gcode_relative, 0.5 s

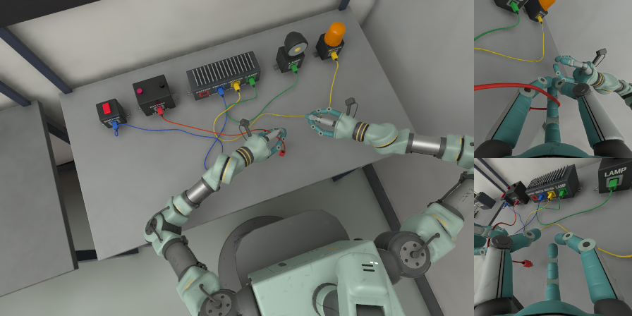R 491 -242 139, 68 59 -44, 1 -60 -80, 20, tips 0 -31 147, 10 6 146, -10 5 146. L 468 -116 167, 30 -91 -30, 10 -28 95, 0, tips 0 4 147, 5 -4 149, -5 -4 149. Base. Camera 200 146 1129, 23 -10 -97, -32 -95 2

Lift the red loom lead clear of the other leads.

T1 G91 G1 X0.1 Y0.3 Z0.0 A0.0 B0.0 C0.0 S20.2
T2 G91 G1 X-2.0 Y35.9 Z-34.7 A6.0 B2.3 C-2.3 S45.5
